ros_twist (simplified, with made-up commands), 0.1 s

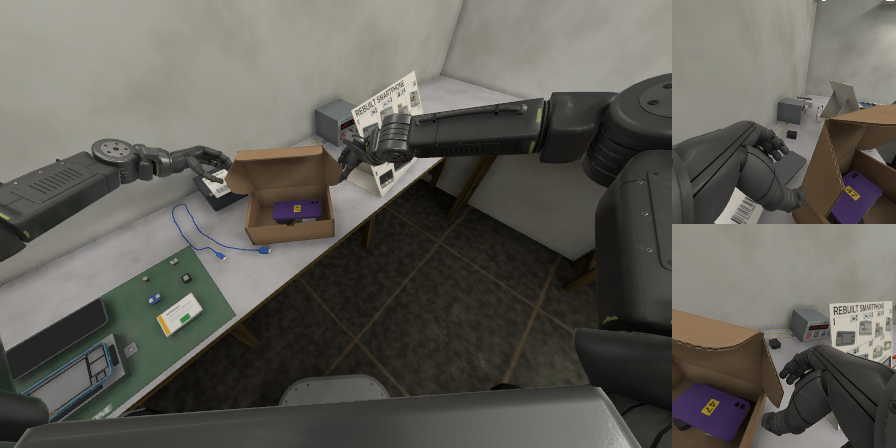R 603 -44 171, 3 50 -87, 100 -5 0, 46, tips 12 10 105, 17 68 105, 3 69 105, -11 69 102, -23 71 92. L 625 265 166, -5 -74 -67, -97 19 -14, 46, tips 12 -10 105, 18 -68 106, 3 -69 105, -11 -69 102, -23 -71 91. Base. Camera 131 -3 539, 63 -4 -78, -6 -100 0

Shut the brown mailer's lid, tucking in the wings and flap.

right_twist: {linear: {x: 0.003, y: -0.002, z: -0.006}, angular: {x: 0.00, y: 0.00, z: 0.00}}
right_gripper: {position: 0.045}
right_thumb: {thumb_x: 0.000, thumb_y: 0.000, thumb_z: 0.000}
right_index: {index_x: 0.000, index_y: 0.000, index_z: 0.000}
right_middle: {middle_x: 0.000, middle_y: 0.000, middle_z: 0.000}
right_ring: {ring_x: 0.000, ring_y: 0.000, ring_z: 0.000}
right_little: {little_x: 0.000, little_y: 0.000, little_z: 0.000}
left_twist: {linear: {x: 0.003, y: -0.003, z: -0.001}, angular: {x: 0.00, y: 0.00, z: 0.00}}
left_gripper: {position: 0.046}
left_thumb: {thumb_x: 0.000, thumb_y: 0.000, thumb_z: 0.000}
left_index: {index_x: 0.000, index_y: 0.000, index_z: 0.000}
left_middle: {middle_x: 0.000, middle_y: 0.000, middle_z: 0.000}
left_ring: {ring_x: 0.000, ring_y: 0.000, ring_z: 0.000}
left_little: {little_x: 0.000, little_y: 0.000, little_z: 0.000}
cmd_vel: {linear: {x: 0.000, y: 0.000}, angular: {z: 0.00}}
